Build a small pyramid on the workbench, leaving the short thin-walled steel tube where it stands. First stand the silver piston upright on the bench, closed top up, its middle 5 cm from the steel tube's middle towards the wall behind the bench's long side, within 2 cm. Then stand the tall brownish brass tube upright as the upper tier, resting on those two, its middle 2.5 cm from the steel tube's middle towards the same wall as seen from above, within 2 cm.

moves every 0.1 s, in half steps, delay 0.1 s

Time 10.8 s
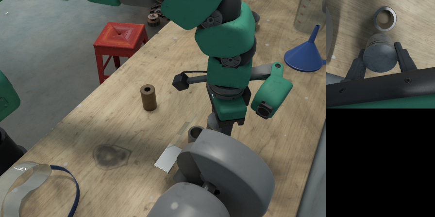C549 R523619331500600500491500600051e468533347

hold
hold
hold
hold
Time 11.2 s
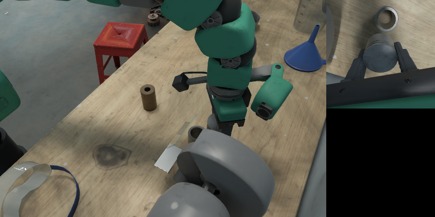C549 R523619331500600500491500600051e468533347

R501498502
hold
hold
hold
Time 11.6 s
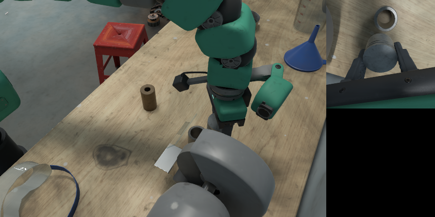C549 R523619331500600500491500600051e468533347

R499510487
R499526477
R501542480
R501550493
R502550499
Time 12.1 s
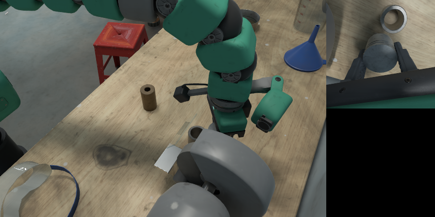C549 R523627328499600500491500600051e469540345

R500540500
R498526501
R500518500499500498540e500506494
R500506500499500498540
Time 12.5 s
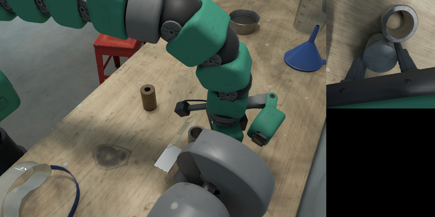C549 R523635328500600500491500600051e470545344

R499500498500500500540
R499500503500500500533
hold
R499496498
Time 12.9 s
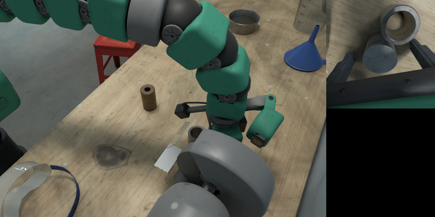C549 R523636328500600500491500600110e470544344

hold
hold
hold
R498468501
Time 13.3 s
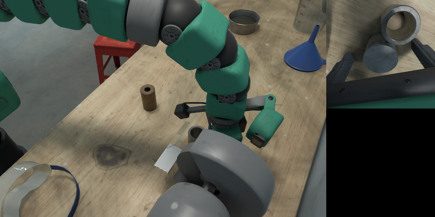C549 R523636328500600500491500600110e470544344

R495438504
R478426520
R460434538
R444446558501502502500
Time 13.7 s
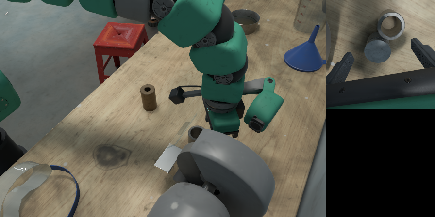C549 R518623332501600499491501600110e465529347

R433468569
R430478572501502502500
R428480573
R428480573503502503500
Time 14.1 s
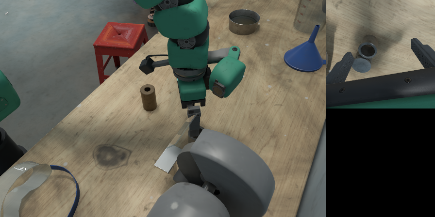C549 R503618347501600499492501600110e455514355

R428480573503504503500
R430480570
R433480569
R440486559502502504500
